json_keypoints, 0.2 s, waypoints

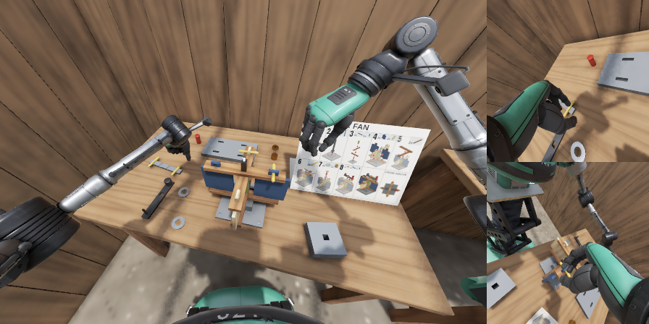R 399 -199 335, 0 0 -100, -23 97 0, 11, tips 15 34 124, 24 60 125, 7 60 125, -10 40 66, -21 39 60. L 608 197 128, 2 -3 -100, -82 -57 0, 13, tips 15 -27 124, 16 -67 125, 6 -44 74, -10 -40 66, -21 -39 60. Base. Head -3 41. Camera 123 -5 591, 68 -4 -73, -6 -100 1
{"right": {"points": [399.0, -198.7, 455.4, 402.2, -214.0, 335.4, 395.1, -183.5, 335.4], "thumb": [15.0, 33.6, 124.3], "index": [24.1, 60.2, 125.0], "middle": [6.6, 59.6, 125.1], "ring": [-9.7, 40.1, 66.3], "little": [-21.4, 38.5, 60.2]}, "left": {"points": [605.9, 201.3, 247.5, 594.9, 187.8, 127.7, 621.9, 206.8, 127.6], "thumb": [15.2, -27.4, 124.4], "index": [15.6, -66.8, 125.3], "middle": [5.8, -43.8, 74.2], "ring": [-9.6, -40.2, 65.8], "little": [-21.4, -38.6, 60.1]}, "base": [0.0, 0.0, 0.000], "head": [-0.059, 0.724]}

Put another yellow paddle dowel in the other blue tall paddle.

{"right": {"points": [399.0, -198.5, 455.4, 402.2, -213.9, 335.4, 395.1, -183.3, 335.4], "thumb": [15.1, 33.0, 124.4], "middle": [6.6, 60.4, 124.9], "little": [-21.3, 38.5, 60.2]}, "left": {"points": [599.1, 226.1, 227.1, 591.5, 209.8, 107.3, 615.0, 233.4, 107.2], "thumb": [15.2, -27.5, 124.4], "index": [15.4, -66.6, 125.2], "middle": [5.7, -43.9, 74.5], "ring": [-9.6, -40.1, 65.8], "little": [-21.2, -38.6, 60.1]}, "base": [0.0, -0.1, 0.000]}
